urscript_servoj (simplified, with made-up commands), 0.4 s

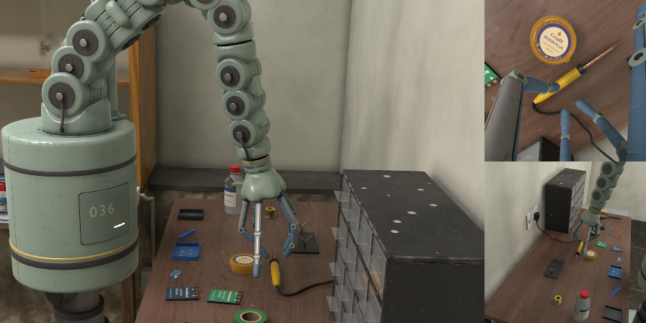R joints -36 16 3 30 13 -1 -26, 395 272 62, 17 17 -97, 69 68 24, 36, tips 0 -24 191, 136 -44 168, 14 19 191, -14 19 191, -135 -44 169. Torso joints 190. Camera 1235 -693 626, -68 68 -27, 70 71 3
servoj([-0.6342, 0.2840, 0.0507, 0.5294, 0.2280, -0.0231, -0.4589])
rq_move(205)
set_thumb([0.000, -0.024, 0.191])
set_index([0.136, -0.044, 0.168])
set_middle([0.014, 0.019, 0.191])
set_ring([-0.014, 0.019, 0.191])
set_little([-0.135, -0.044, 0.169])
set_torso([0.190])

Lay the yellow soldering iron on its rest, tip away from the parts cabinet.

servoj([-0.6490, 0.3154, 0.0752, 0.5241, 0.2053, -0.0499, -0.4688])
rq_move(207)
set_index([0.139, -0.045, 0.165])
set_little([-0.139, -0.045, 0.165])
